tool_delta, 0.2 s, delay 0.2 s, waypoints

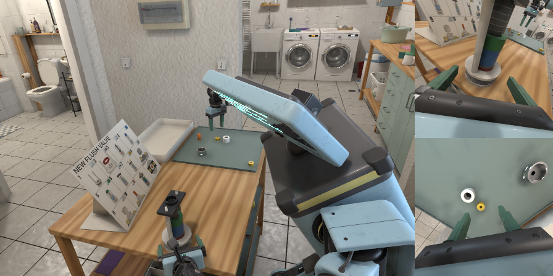R 15 651 1364, -1 100 -1, -79 -1 -62, 63. L -128 701 614, -23 32 92, 97 -2 25, 110. Base. Camera 1553, -3 47 88, 100 6 0

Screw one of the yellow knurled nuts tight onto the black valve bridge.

R489488528500499497500 L501500499 B500500500
